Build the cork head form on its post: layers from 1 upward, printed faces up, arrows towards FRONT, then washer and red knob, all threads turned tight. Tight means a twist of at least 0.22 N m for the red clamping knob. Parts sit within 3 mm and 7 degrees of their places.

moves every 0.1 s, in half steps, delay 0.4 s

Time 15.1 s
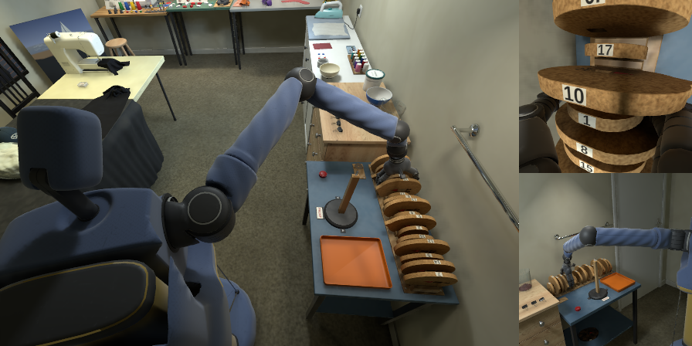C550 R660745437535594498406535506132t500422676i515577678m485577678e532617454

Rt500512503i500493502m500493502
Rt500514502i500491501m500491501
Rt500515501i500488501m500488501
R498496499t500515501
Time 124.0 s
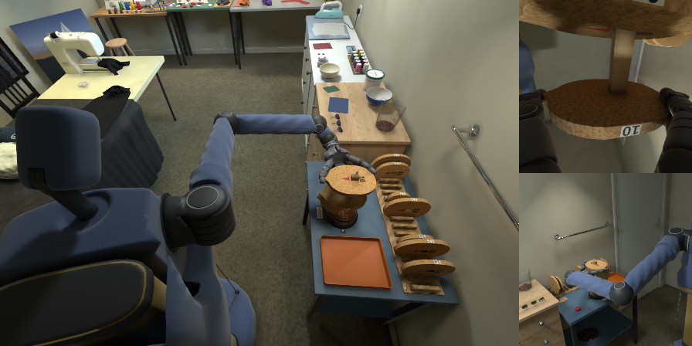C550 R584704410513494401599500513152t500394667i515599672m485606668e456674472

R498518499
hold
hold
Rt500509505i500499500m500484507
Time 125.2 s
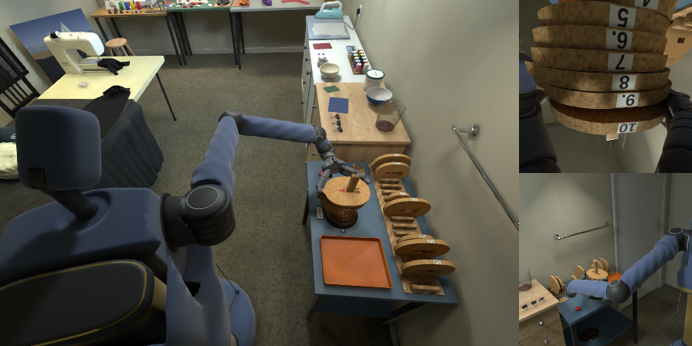C550 R583719411513494401599500513152t500392665i515602670m485609667e460673473

R496460529507500498500
R504440546515500498500
R519430560525498498500
R550436568542494497500
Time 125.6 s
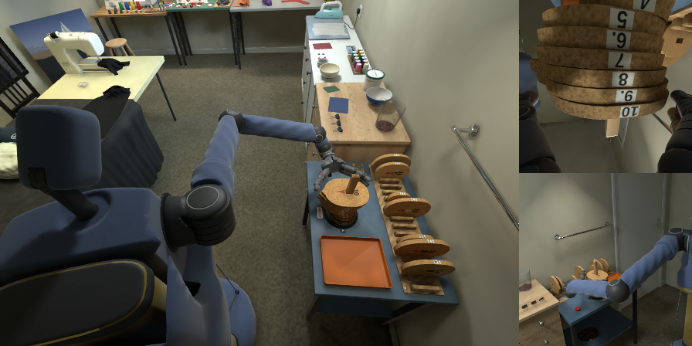C550 R583718414513495401599500513152t500385660i515614663m485616662e460671473

R575452569556490493500e560344505
R594464566563490492500
R601472564566490491500
R606484561568492493500
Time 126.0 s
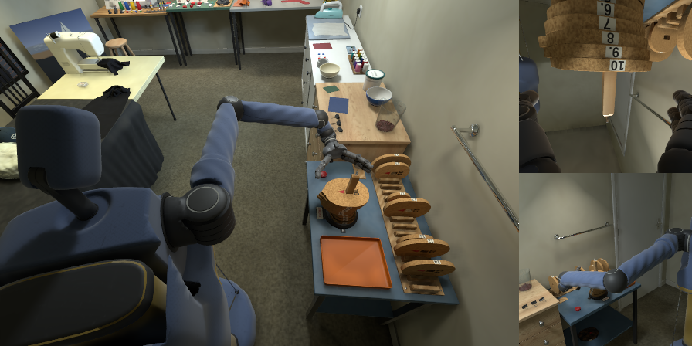C550 R588706426515513402599496515152t500385660i515615662m485615662e464649476

R609496558569496494500
R614508555571500495500e632380443
R618518553571502498500e644392430
R618530550571502498500e648418422
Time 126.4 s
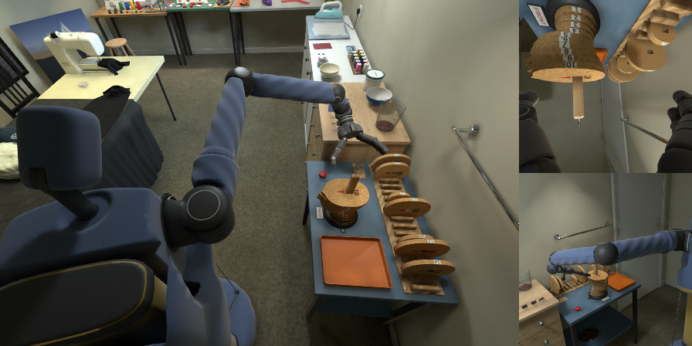C550 R609702441522554419597484516152t500385660i515615662m485615662e480618473

R612538548569500500500e643442418
R604544546568498498500e634462420
R589544541561498497500e620482427
R566538531548498497500
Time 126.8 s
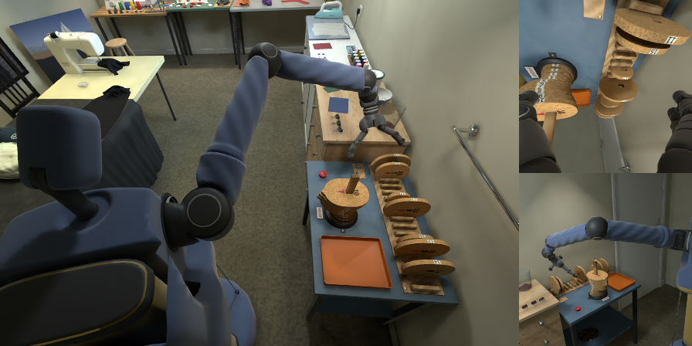C550 R633707455521585452597478504152t500385660i515615662m485615662e508595459

R542528521535498496500
R520512510520500496500
hold
R498498499
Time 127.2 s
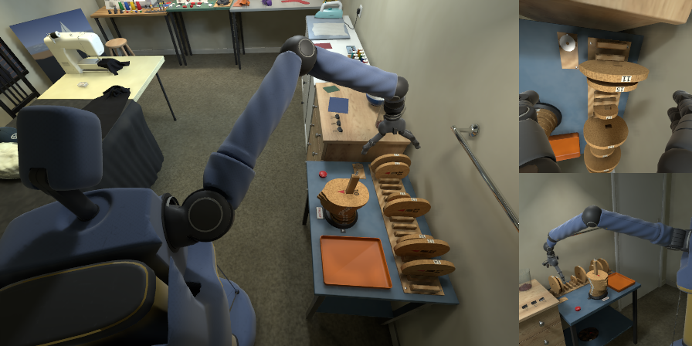C550 R652716465521597490598479495152t500385660i515615662m485615662e531589445

hold
R500502497t500503503i500496502m500496502
R504518495t500503502i500498501m500497502
R508538497t500502502i500497501m500497502
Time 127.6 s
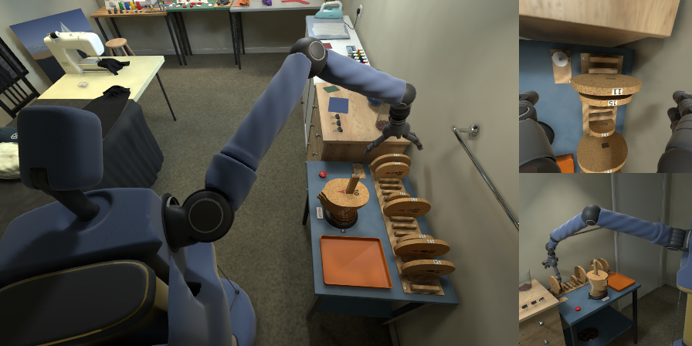C550 R655718467522597498597478493152t500385660i515615662m485615662e534589443

R512558495t500504503i500497502m500496503
R514570496t500510506i500492505m500491505e542560494
R515568495t500502501i500498501m500499500
R512560495503498500500t500497498i500501499
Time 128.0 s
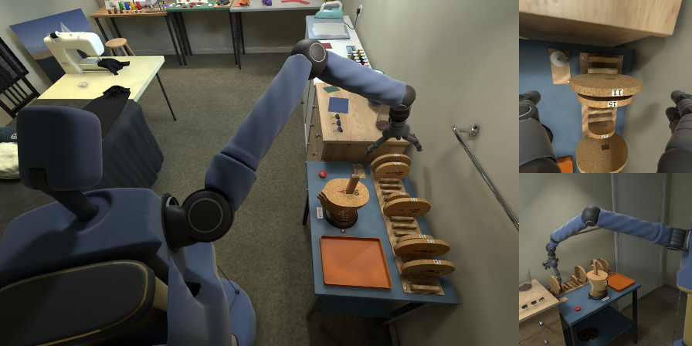C550 R656723466522597498597478493152t500387662i515613663m485613663e535592443

R508544497t500494497
R505528497501500498500
R501512498
hold
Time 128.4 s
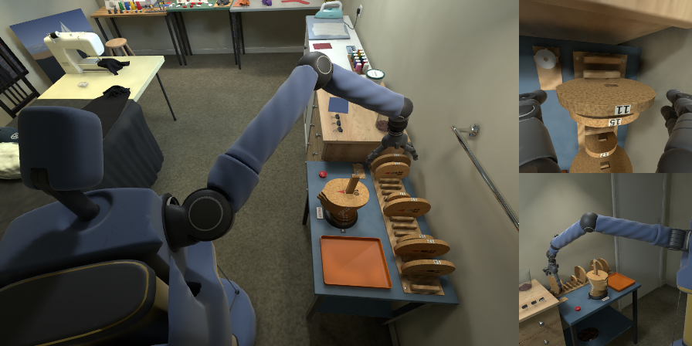C550 R659737466522598498597478494152t500391664i515609665m485609665e541602443

hold
hold
hold
hold
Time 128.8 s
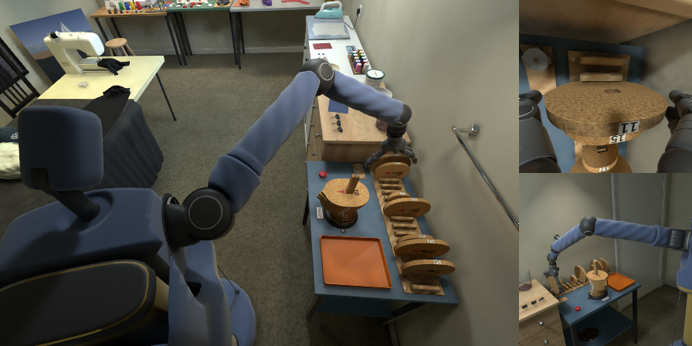C550 R660742466522597498597477493152t500387663i515611664m485610664e543605443

R497496500
hold
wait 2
Rt500510507i500492506m500493506
Rt500513510i500489509m500489509
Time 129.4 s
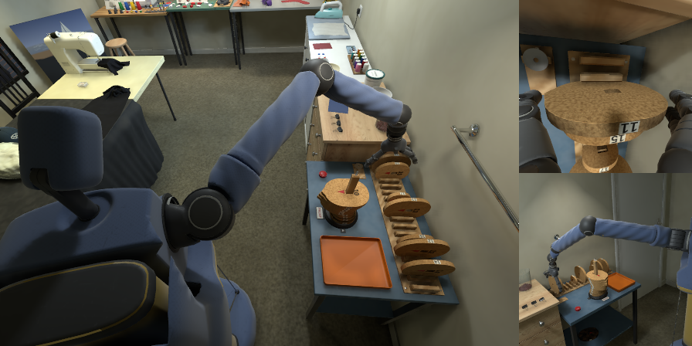C550 R660742466522597498597477493152t500387663i515611664m485610664e542605443

Rt500513509i500489508m500489508
Rt500506504i500489508m500488508
Rt500506503i500496502m500495502
Rt500514506i500490504m500490504
Rt500521509i500485505m500486505
Rm500485506
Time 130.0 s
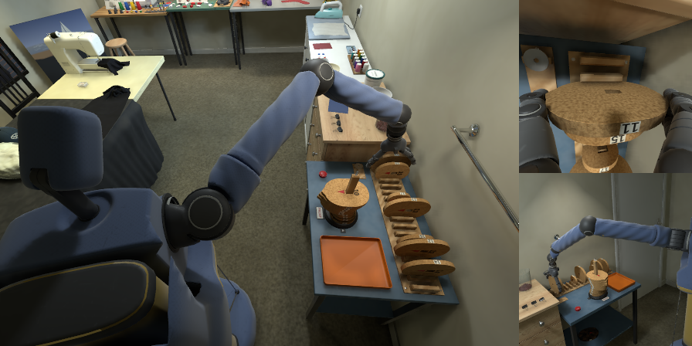C550 R660742466522597498597477493152t500396670i515604670m485604670e542605443

R498496499t500521509i500483507m500484507
R498494499
R497482497i500483508
R491460498
R479430500e487462497
R460402503e469440499
R448380502i500481507m500488505e453426502
